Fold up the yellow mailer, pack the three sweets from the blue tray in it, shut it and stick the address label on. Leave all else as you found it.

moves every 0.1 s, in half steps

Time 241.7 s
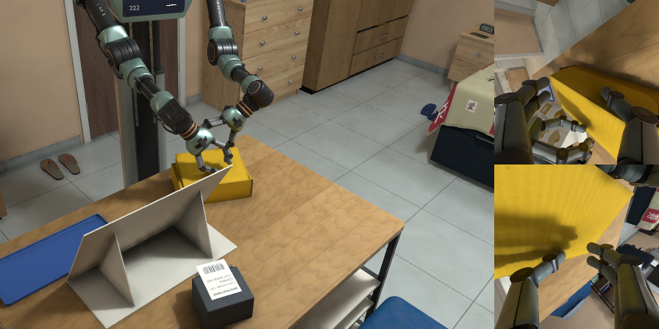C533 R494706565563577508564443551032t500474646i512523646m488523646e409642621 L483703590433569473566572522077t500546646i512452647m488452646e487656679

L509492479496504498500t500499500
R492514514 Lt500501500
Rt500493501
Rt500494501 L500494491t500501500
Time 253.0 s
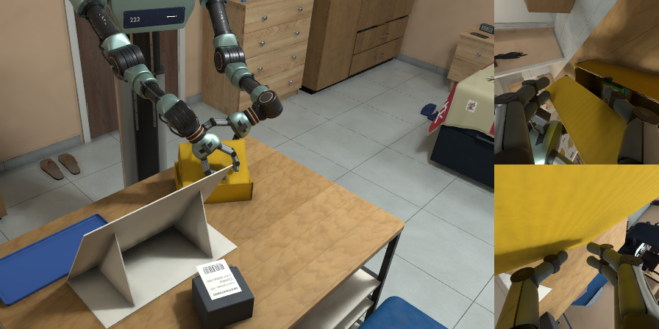C533 R499706557563577498574440530027t500478644i512523646m488523646e412647619 L484701587420552471555584498080t500549646i512452647m488452646e494661675

R499532523 L501500497507504501500
R499534526t500485504 L501500497506504499500
R501536530 L499502498505504497500t500499500
R502540531t500483505 L499500498505502497500
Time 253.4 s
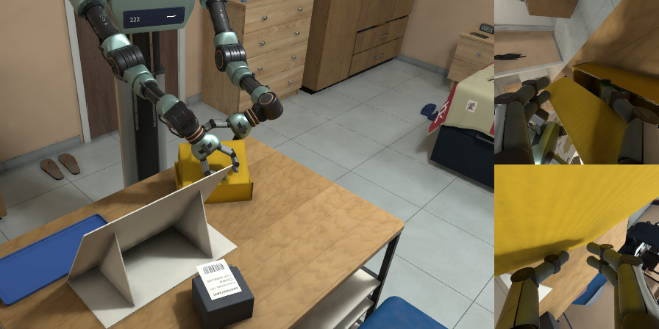C533 R499707557564577497574440530026t500480643i512523646m488523646e412648619 L483702587420554475555583502080t500549645i512452647m488452646e495658672

R502542531508498502500 L500500500502502496500
R502540531t500482505 L502498499501502497500
Rt500481504 L502498499
hold
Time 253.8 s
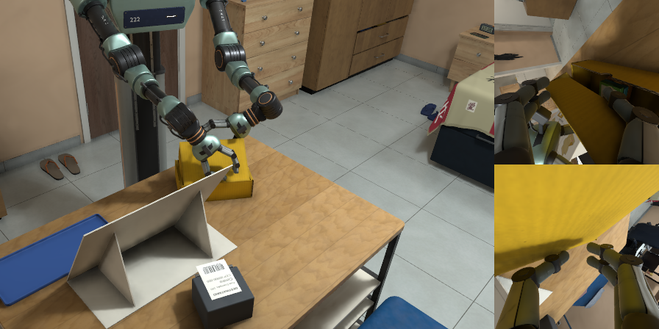C533 R500709559563577498574440530026t500480644i512523646m488523646e412647619 L483702587420556476556582504079t500548645i512452647m488452646e495658672

Rt500480504
hold
R497522520t500479504
R496514518 L500498500497502499500
R495508516t500480504 L499498503496500500500
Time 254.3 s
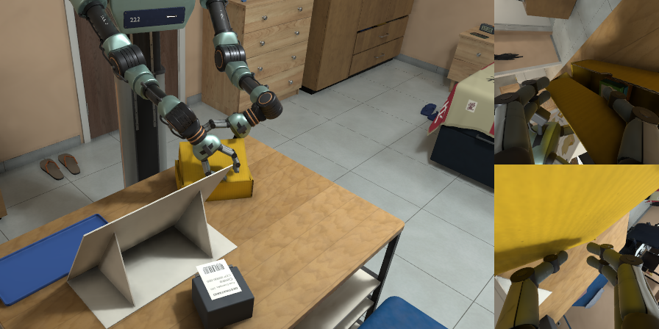C533 R500708559563577499574440530028t500477645i512523646m488523646e413648620 L483702587421556476557582503079t500548645i512452647m488452646e494659672

R494504515 L498498508495500498500t500501500
R490500519 L497498511495500498500
R490498526 L495498512495500498500
R491496528t500490501 L495498512495502498500
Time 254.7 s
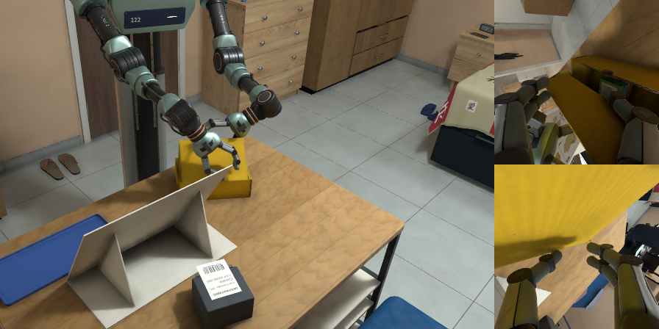C533 R500706561563578500574440529038t500468647i512523646m488523646e412651622 L483702589421556473557582501079t500548646i512452647m488452646e493662676

R491496526t500494501 L496498509493502499500
R492498523t500499500 L498500508493502499500t500501500
R495500519t500503500 L498500508495500498500
Rt500505499
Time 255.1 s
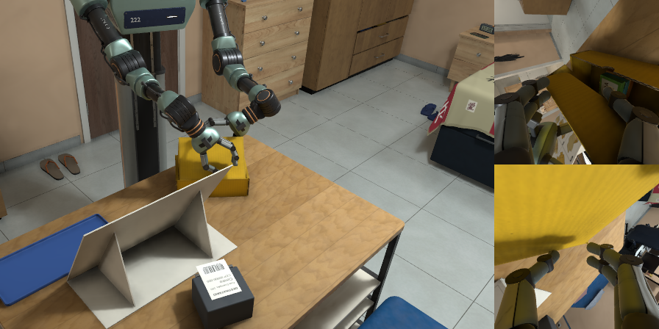C533 R498705564563578500574440529041t500465648i512523646m488523646e411655626 L483702590422555471558581498080t500549646i512452647m488452646e492665678

R497504511t500506499
Rt500506499
Rt500506499
Rt500506499 L498498504
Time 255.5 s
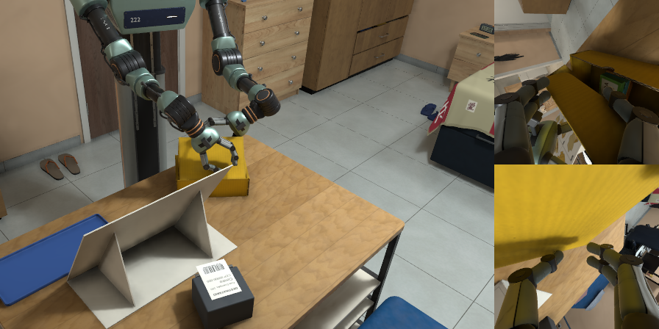C533 R498705565563578500574440529034t500472646i512523646m488523646e411655626 L483702590422555471558581498080t500549646i512452647m488452646e492665678

L498498508500504500500
Rt500504499 L498498513500508500500
R499498503t500502500 L499498514500510500500
R498496501 L497498515500510500500
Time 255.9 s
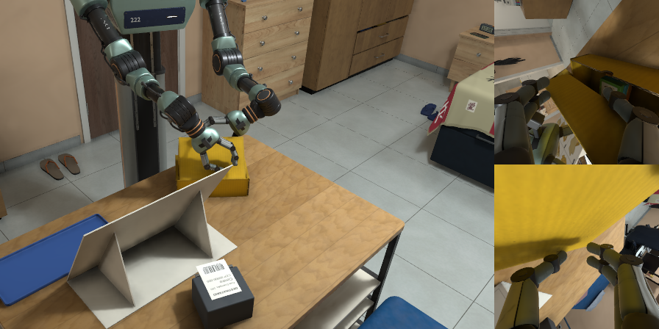C533 R498706565563578501574440529029t500477645i512523646m488523646e411655627 L483702593420555474558581495080t500549646i512452647m488452646e492665678

L497498515503510501500
R499496498t500499500 L497498515503508501500
L498498508500506500500t500501500
L498498504
